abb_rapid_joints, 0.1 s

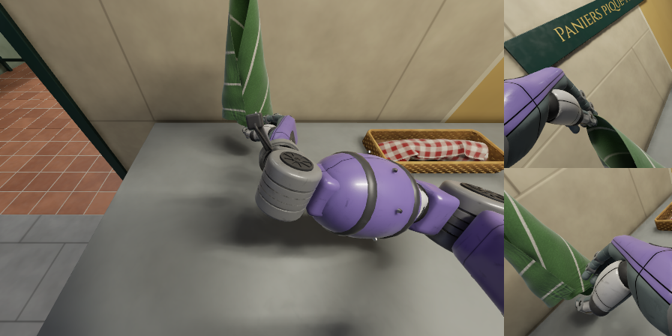R joints 85 30 -74 131 -7 -99 150, 532 -8 200, 71 58 -41, 63 -77 0, 29, tips 15 25 124, 21 69 126, 4 70 126, -12 70 122. L joints 129 31 -60 84 79 -61 15, 628 14 453, 36 -31 -88, -66 58 -48, 0, tips 17 -46 125, 22 -56 127, 3 -52 127, -13 -47 122. Torso joints 387. Base. Head 0 49. Camera 178 0 463, 66 0 -75, 0 -100 0
T_ROB_R: MoveAbsJ [85.2,29.8,-73.9,131.1,-7.2,-98.7,150.1], vmax, fine, tool0;
T_ROB_R: g_MoveTo 29.4;
T_ROB_R: Set_thumb [14.6,25.0,124.3];
T_ROB_R: Set_index [21.1,69.0,125.6];
T_ROB_R: Set_middle [4.3,69.8,125.6];
T_ROB_R: Set_ring [-12.1,70.0,121.9];
T_ROB_L: MoveAbsJ [128.8,30.7,-60.1,84.5,78.7,-61.4,15.0], vmax, fine, tool0;
T_ROB_L: g_MoveTo 0.0;
T_ROB_L: Set_thumb [16.8,-45.8,125.0];
T_ROB_L: Set_index [22.1,-55.7,126.9];
T_ROB_L: Set_middle [2.9,-51.6,127.2];
T_ROB_L: Set_ring [-12.5,-46.9,121.8];
Set_torso [386.5];
Set_base [0.0,0.0,0.0];
Set_head [0.0,48.7];

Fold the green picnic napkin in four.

T_ROB_R: MoveAbsJ [85.3,29.0,-73.9,130.8,-7.4,-99.3,150.0], vmax, fine, tool0;
T_ROB_R: g_MoveTo 29.5;
T_ROB_R: Set_thumb [14.6,24.7,124.4];
T_ROB_R: Set_middle [4.3,69.8,125.7];
T_ROB_R: Set_ring [-12.1,69.9,121.9];
T_ROB_L: Set_thumb [16.6,-62.5,119.1];
T_ROB_L: Set_index [20.2,-40.9,121.1];
T_ROB_L: Set_middle [4.6,-43.2,122.7];
T_ROB_L: Set_ring [-12.5,-47.6,121.8];
Set_base [0.0,0.2,0.0];
Set_head [0.1,48.7];
